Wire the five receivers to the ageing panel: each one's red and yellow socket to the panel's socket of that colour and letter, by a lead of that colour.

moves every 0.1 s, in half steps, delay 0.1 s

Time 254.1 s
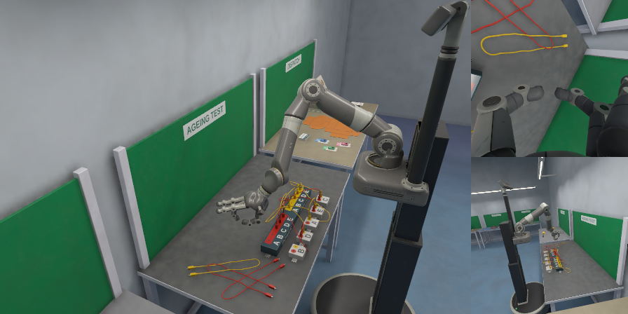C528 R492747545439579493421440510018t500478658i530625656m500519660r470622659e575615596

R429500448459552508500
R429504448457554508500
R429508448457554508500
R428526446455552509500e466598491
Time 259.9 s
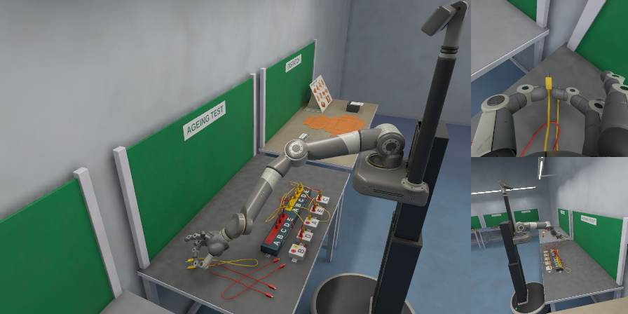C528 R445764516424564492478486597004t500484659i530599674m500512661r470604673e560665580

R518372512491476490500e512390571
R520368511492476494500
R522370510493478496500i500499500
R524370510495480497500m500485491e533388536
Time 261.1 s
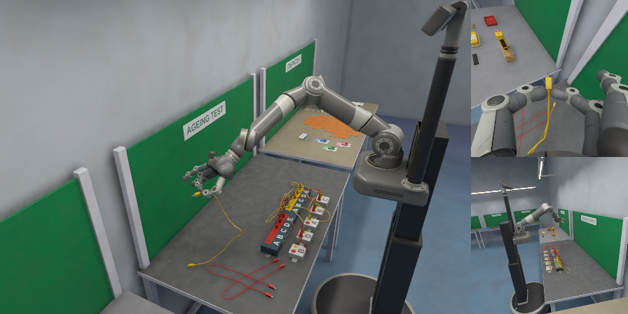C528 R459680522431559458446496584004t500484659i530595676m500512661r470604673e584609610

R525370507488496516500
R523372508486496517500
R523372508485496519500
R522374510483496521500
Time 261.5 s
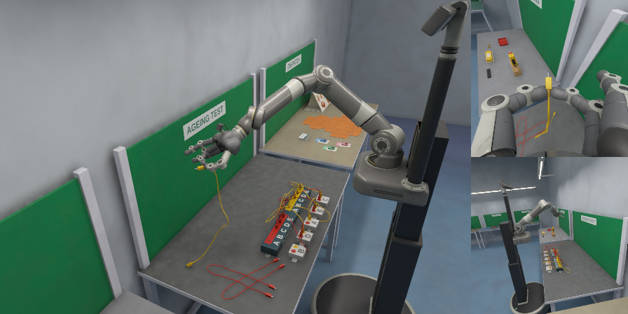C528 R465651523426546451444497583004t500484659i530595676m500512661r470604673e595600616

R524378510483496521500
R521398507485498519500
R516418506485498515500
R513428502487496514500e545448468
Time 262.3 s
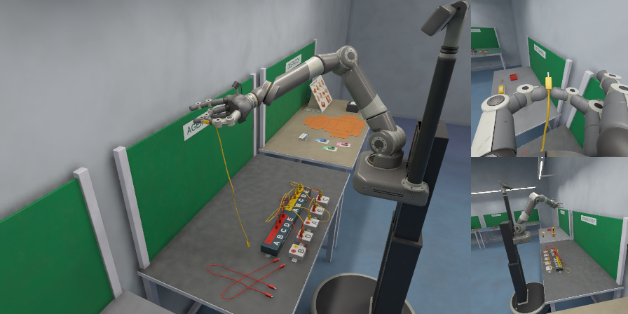C528 R473608526420513442441500581004t500484659i530595676m500512661r470604673e616580608

R500474506e509494495
R500490500e502498499
R501496498498500501500
hold
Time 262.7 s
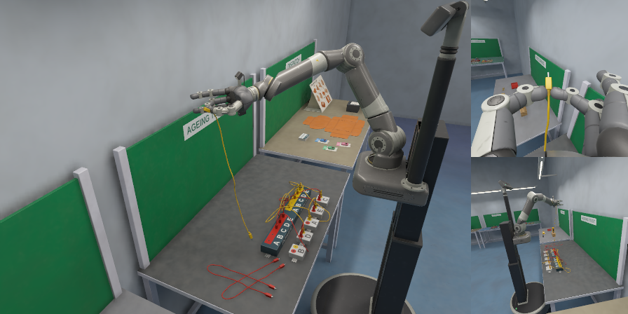C528 R473603526420509441441500581004t500484659i530595676m500512661r470604673e617579608

hold
hold
hold
hold
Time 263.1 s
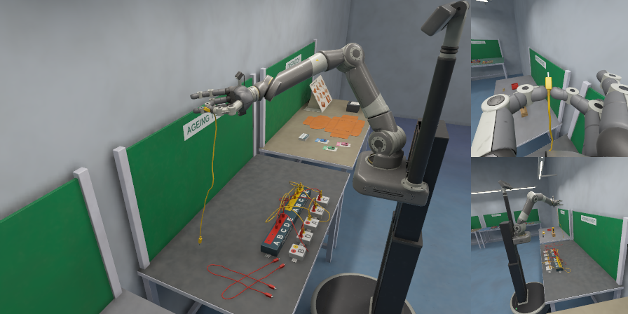C528 R473603527420508441441501581004t500484659i530595676m500512661r470604673e617579608

hold
hold
R500500506502500501500
R500500515505500503500
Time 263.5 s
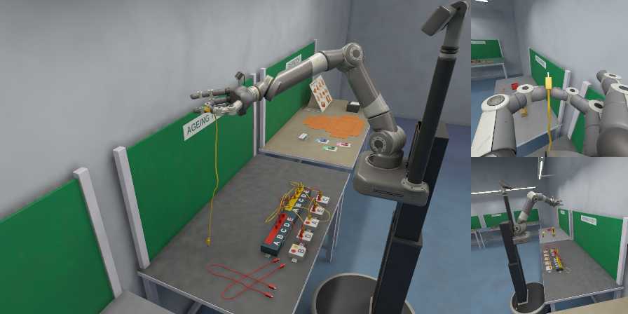C528 R473603527420508441441501581004t500484659i530595676m500512661r470605673e617579608

R501502527516502506500e508504514
R501506539527504509500
R503520553543504513500
R502534564557504517500
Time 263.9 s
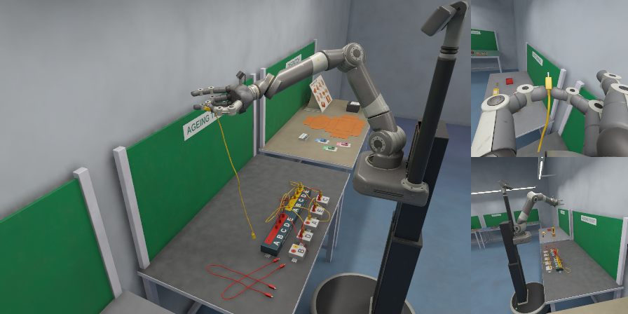C528 R473605534418513444443484581004t500484659i530595676m500512661r470605672e620579610

R501552577565506517500
R503568589571506515500
R505578603574504512500
R509584610574504510500
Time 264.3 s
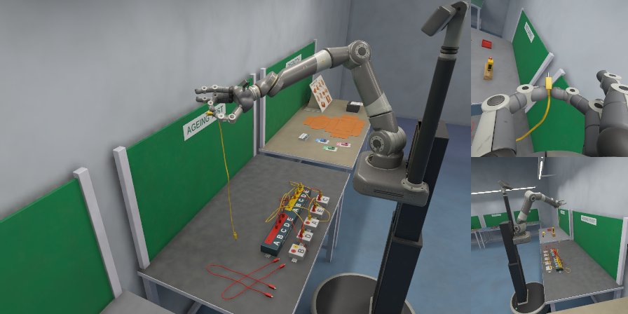C528 R473617552414527458450440563004t500484659i530595676m500512661r470605672e626576608

R519588609573502508500
R532592605574498504500
R544592596573496502500
R555594584571494500500e529510537
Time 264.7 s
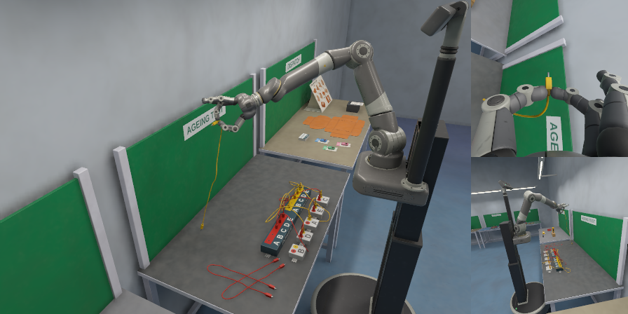C528 R478637576411540477455413519004t500484659i530595676m500512661r470605672e631578616

R566602579570490499500e534512538
R577606573568488497500e535508527
R586604561565484494500e537504519
R593604550564482492500e535502515
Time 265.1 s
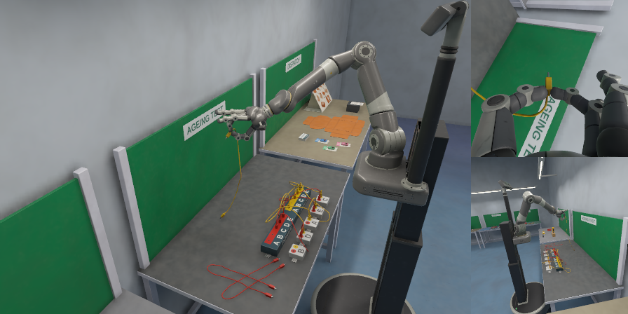C528 R493659594412548493457415469004t500484659i530595676m500512661r470605672e639581625

R597606549562480491500e533502513
R597608547557476488500e529504513
R597608547552476485500e525508516
R596606545547474484500
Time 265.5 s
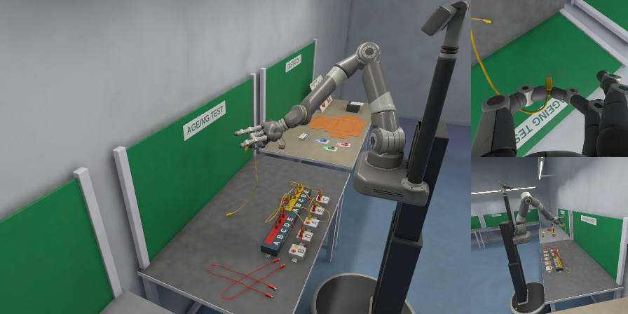C528 R514683605416554501462442428004t500484659i530595676m500512661r470605672e646584630

R596604545541474484500
R597606547537474485500
R597606547533474484500e528534540
R597606547529472483500e533540543
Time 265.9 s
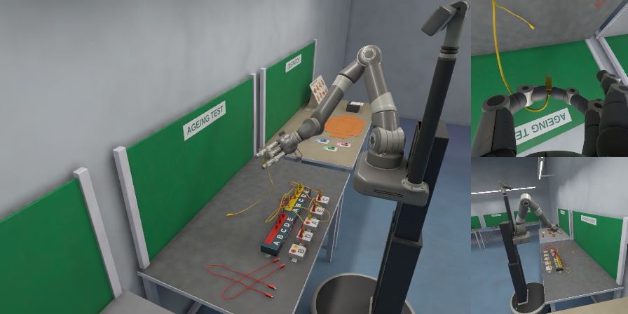C528 R536706615421562503475472407004t500484659i530595676m500512661r470605672e652591638

R594604546525470485500e539548547
R592604544521470486500e543558550
R583604543518468489500e548568551
R571604538512466490500e552578550
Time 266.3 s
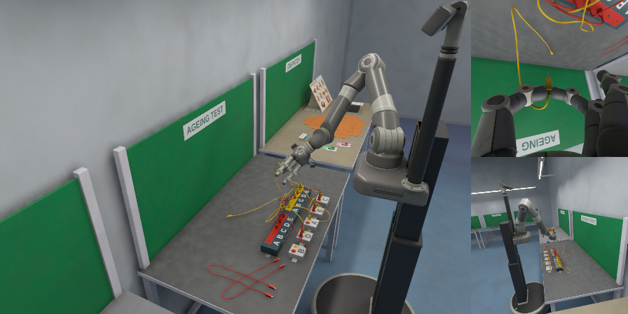C528 R556729625428569497496492400004t500484659i530595676m500512661r470605672e662605650

R559604531505466490500e556594549
R549604525502470491500e554604545
R537602521500476494500
R525596514499484496500
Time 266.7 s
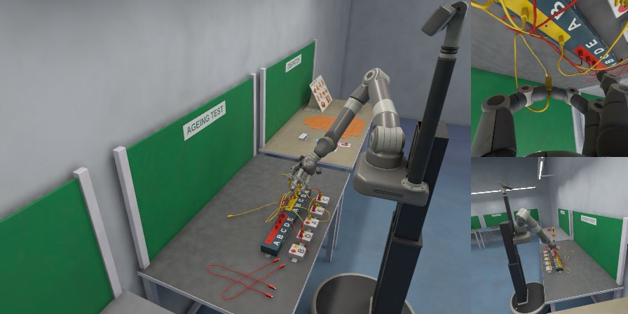C528 R569753631434573483520495402004t500484659i530595676m500512661r470605672e675628660

R512580507499494496500
R505564503
R502544501
R502526499
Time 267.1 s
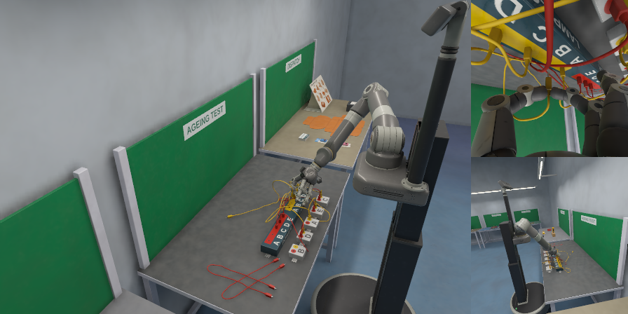C528 R571770632436574479525494403004t500484659i530595676m500512661r470605672e675642664

R500510500
hold
hold
hold
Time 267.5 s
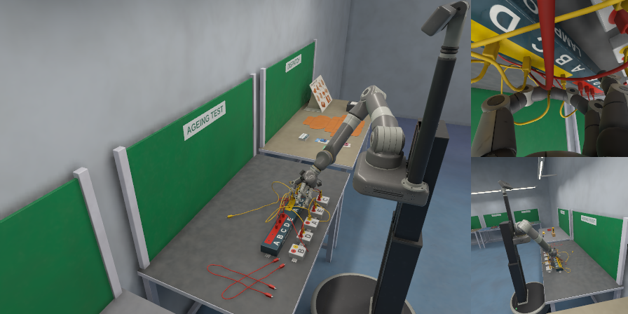C528 R571772632436574480524495403004t500484659i530595676m500512661r470605672e673642665

R499500498503510497500
R497500497505520494500
R495500497505516494500
R500500500
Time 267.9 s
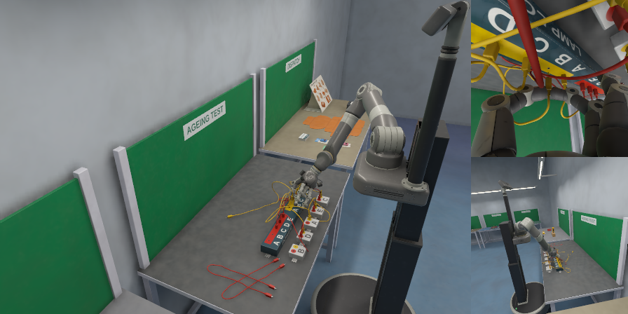C528 R571772632436576487516496401004t500484659i530595676m500512661r470605672e662636664

hold
hold
hold
hold
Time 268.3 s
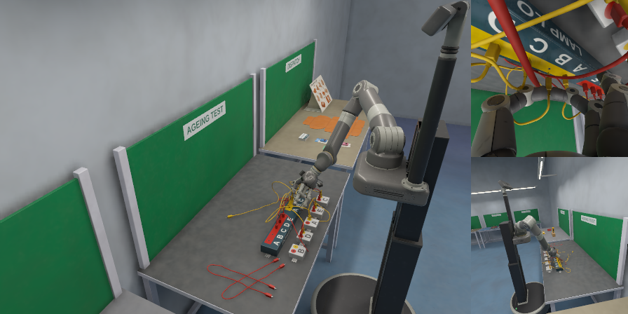C528 R571772632437577488515497401004t500484659i530595676m500512661r470605672e662635664

hold
hold
R499506498499502498500
R499510496497502497500
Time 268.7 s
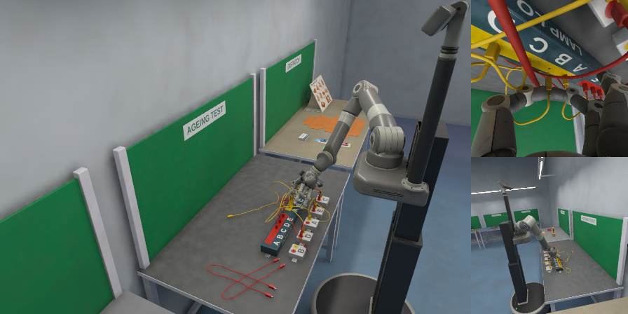C528 R571772632437577488514497401004t500484659i530595676m500512661r470605672e661635664

R499510498498502499500
R502508499
R502506499
R500506500
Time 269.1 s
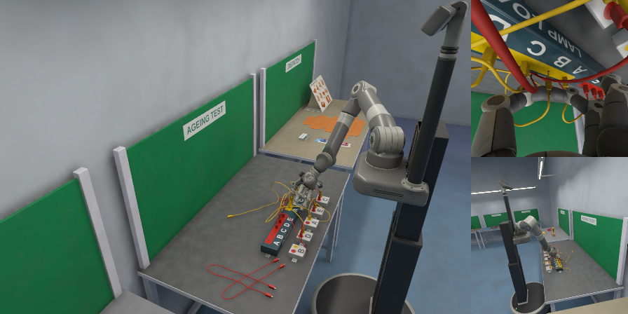C528 R571774632438577488513496401004t500484659i530595676m500512661r470605672e660636665

R498508501
R499506498
R499504498
hold
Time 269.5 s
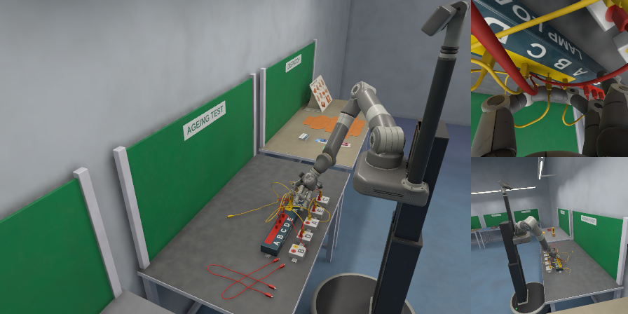C528 R571775632438577488513496401004t500484659i530595676m500512661r470605672e660637665

hold
hold
hold
hold
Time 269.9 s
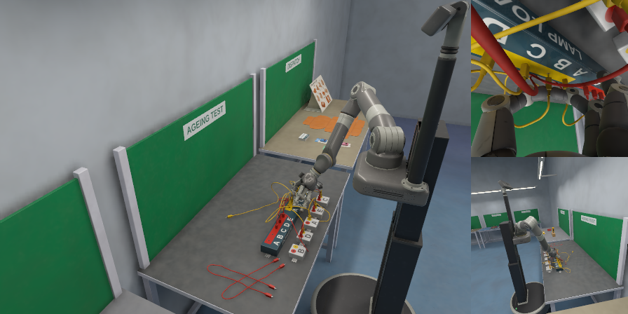C528 R571775632438577488513496401004t500484659i530595676m500512661r470605672e660637665

hold
hold
R500504500t500512493m500482489
R500506500499498498500t500515491m500477485
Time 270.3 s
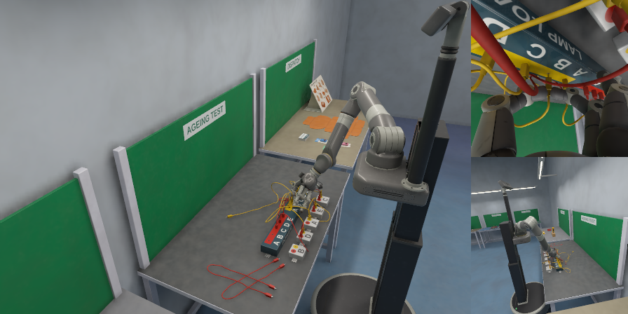C528 R571775632438577488513496401004t500484659i530595676m500512661r470605672e660637665

R498506501501498487500t500516490m500476484
R498504499503500474500
R495504497503500468500
R495502497503498466500
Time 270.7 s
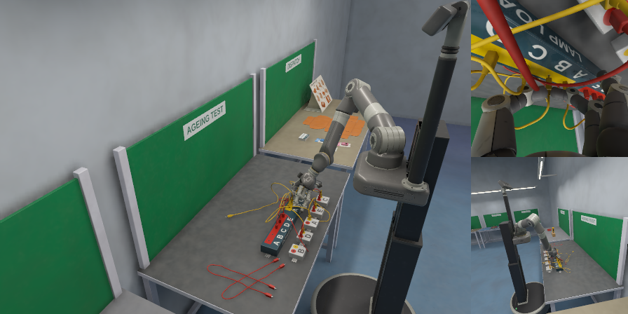C528 R571776632448585489514496401004t500485659i530595676m500512661r470605672e640626660

R498500499505498465500
R496500499505500467500
R494502500503500480500
R498506501
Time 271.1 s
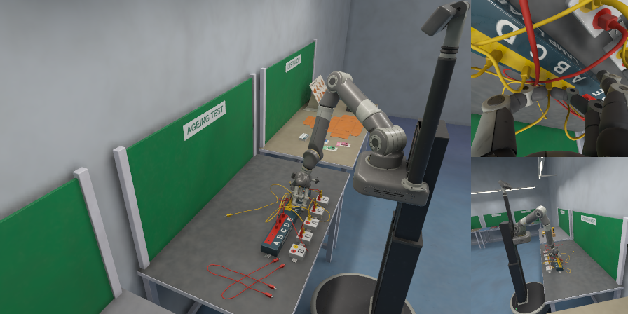C528 R570776632468594492514496401004t500484659i530595676m500512661r470605672e618616648

R502510501499500498500
R502514499
R498516499
R498518499
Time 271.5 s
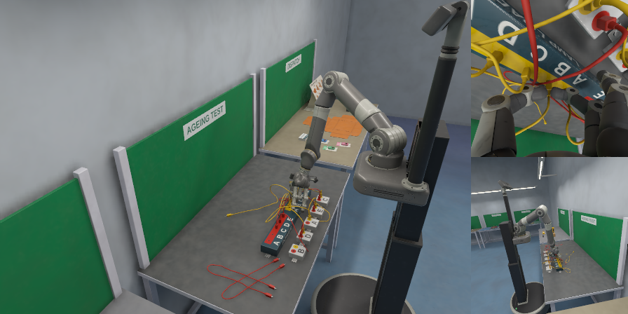C528 R571778632470595492514496401004t500485659i530595676m500512661r470605672e617617648

R498516499
R498520499
hold
hold
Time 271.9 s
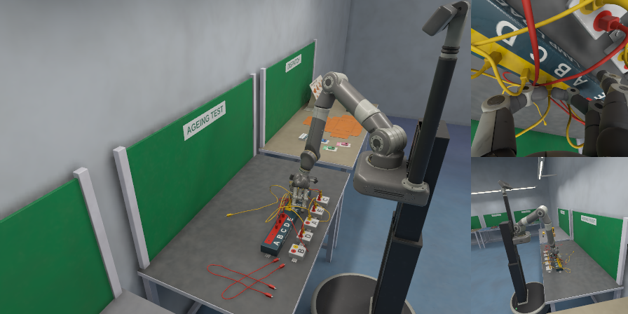C528 R571778632469595492514496401005t500485658i530595676m500513660r470605672e616618648

R498514499
R498510499r500504498
R498506499t500510494i500508497m500482490r500505496
R498502499t500501498i500517491m500495496r500509494
R498500499t500494500i500522487m500506500r500515489
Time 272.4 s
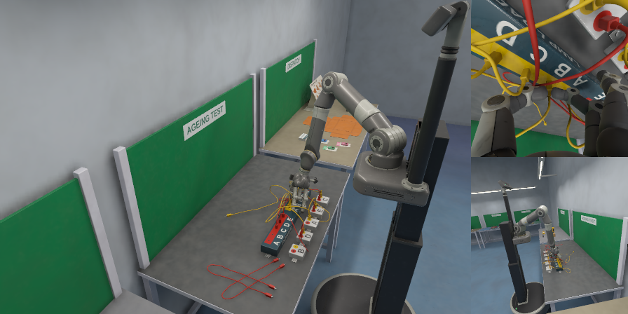C528 R571778632470595492514496401005t500485658i530599674m500513660r470608670e616617648

R499496498t500493500i500517489m500508500r500515488
R502482499t500493501i500515488m500509501r500509492
R507464504t500496500i500510492m500504500r500506495
R510442512t500499500m500501500
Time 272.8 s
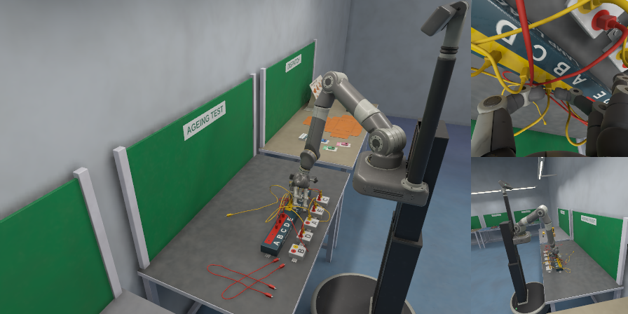C528 R571776632470595492514496401018t500479658i530620661m500520660r470622659e618613647

R510422522
R507406540
R505404546
R502434535
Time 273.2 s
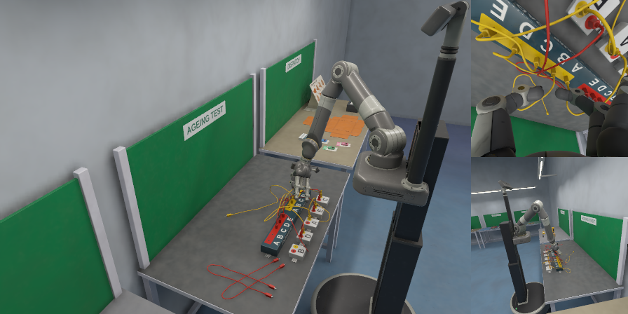C528 R573757638470595492514496401019t500478658i530625657m500520660r470625657e632598642

R500470515
R496480501
R493474498498504501500e505480482
R489476497497512503500e502482485
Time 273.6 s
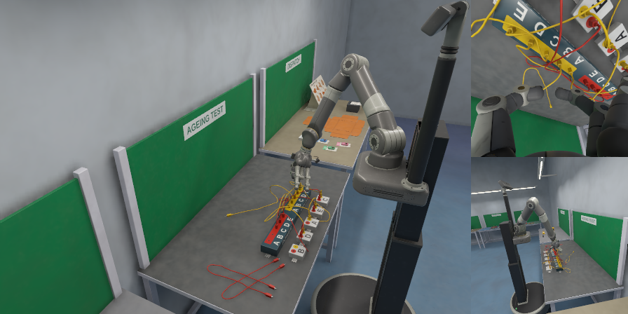C528 R572749641470595492513495401019t500478658i530625657m500520660r470625657e636594639

R478484496495520506500e503492495
R465492493491532507500
R454498490486542508500
R447500488482546511500
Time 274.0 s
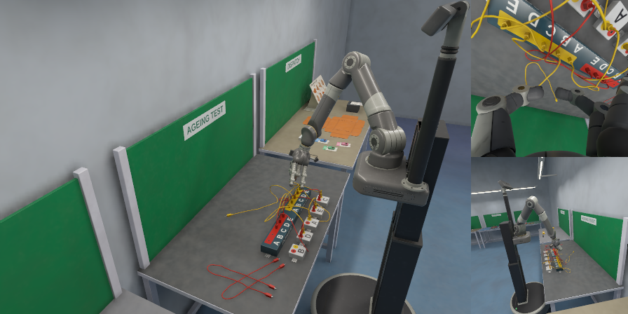C528 R567746640465593493494490401019t500478658i530625657m500520660r470625657e635594638

R447500490481550512500
R447500490479550512500
R445502489476550511500
R443502489472550510500
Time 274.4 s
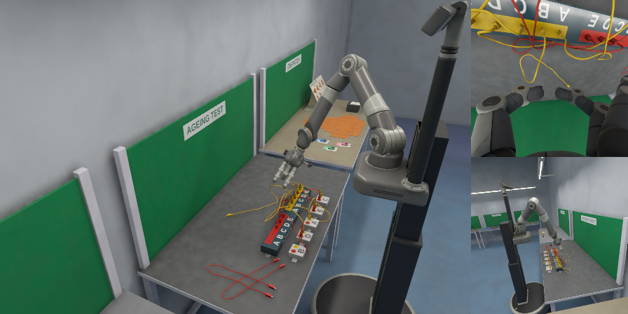C528 R554746638455589494459473413019t500478658i530625657m500520660r470625657e634599643

R443500489470548511500
R445500491470548511500
R445500491467548509500
R445500489465548508500
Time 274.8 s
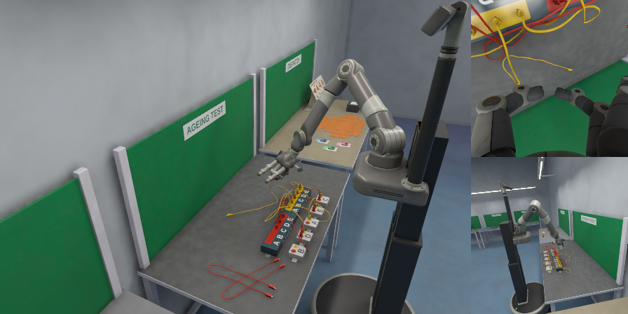C528 R542746635446584493433453443019t500478658i530625657m500520660r470625657e634607649

R445500489465546508500
R445502489462546507500
R445502491460546507500
R445500491460544505500e507562531
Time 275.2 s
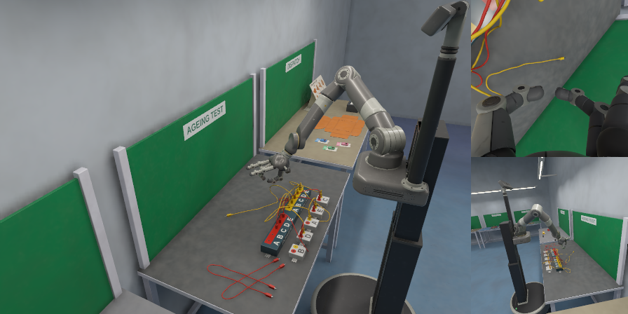C528 R529746633440579490422439485019t500478658i530625657m500520660r470625657e633618655

R445500491457544504500e504560528
R445500491457544504500e498560523
R445502489457544504500e498562521
R445506489457542502500e495568520
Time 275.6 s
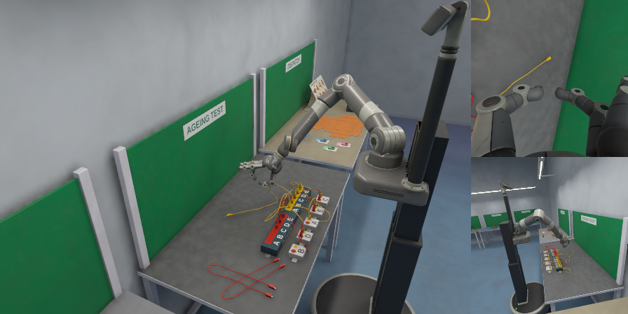C528 R517746631434574487426440532019t500478658i530625657m500520660r470625657e632630660

R445510489455542503500
R445528491454542501500
R445548491454540501500
R449570490459536501500e491630511
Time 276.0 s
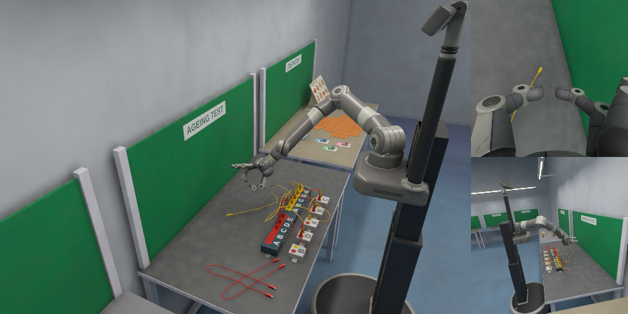C528 R504751628430569484443459572019t500478658i530625657m500520660r470625657e630649663

R454586490461534501500
R464598492469526501500
R475602493478520502500
R484592496488512501500
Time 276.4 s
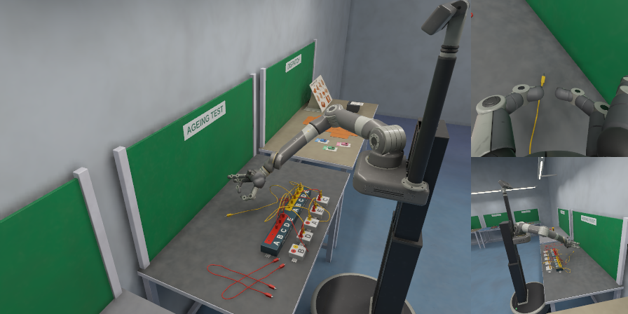C528 R495770626426565482462482591019t500478658i530625657m500520660r470625657e627676661

R493576498496506501500
R499552498
R502534499
R501514502
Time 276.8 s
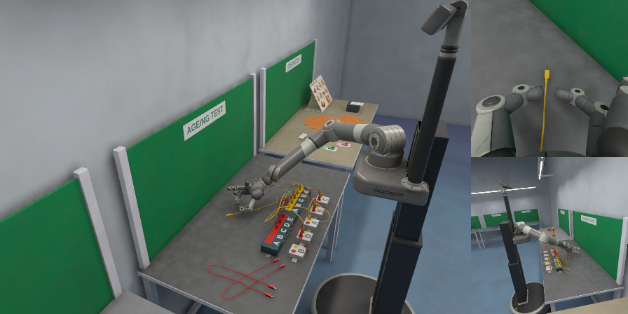C528 R493784626425564482466486593019t500478658i530625657m500520660r470625657e626687658

R502504499500500500500
hold
R500500500
hold
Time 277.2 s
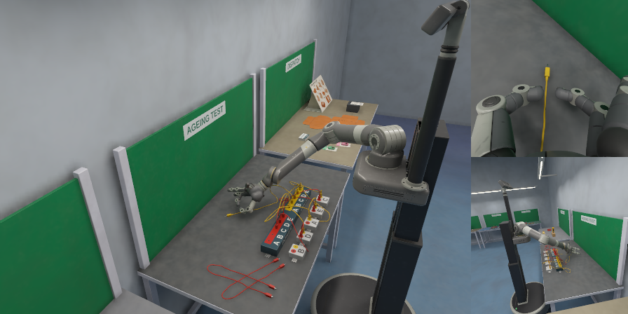C528 R494785626425564483466486593019t500478658i530625657m500520660r470625657e626688658

R493500498
R486502496
R475506493
R465512487
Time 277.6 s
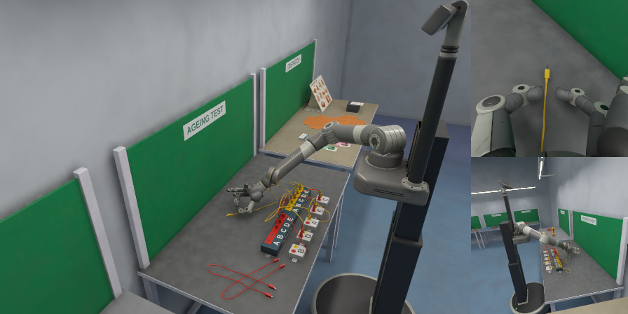C528 R490786625425564482466486593019t500478658i530625657m500520660r470625657e623688657

R465518485
R469522488501502502500
R479522492
R488522495
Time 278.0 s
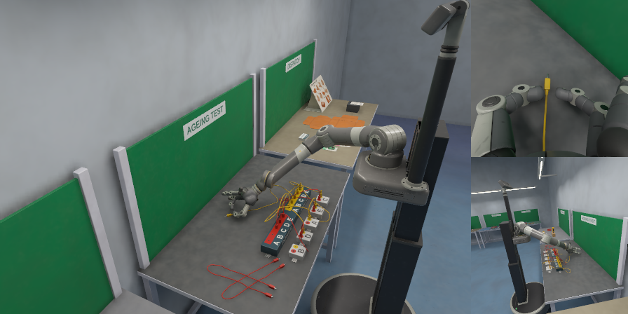C528 R484791622425564483467485593019t500478658i530625657m500520660r470625657e616692652

R493518498e483504492
R498512499e489500497
R500504500e498502499
Re500502500
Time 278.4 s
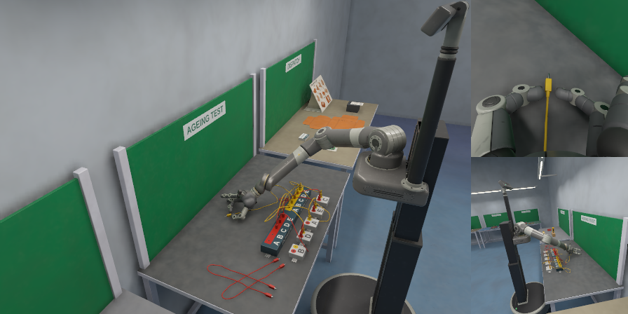C528 R483793622425563483467485593018t500478658i530625657m500520660r470625657e614693651

hold
Rt500504500m500497500
Rt500505500m500495500
hold
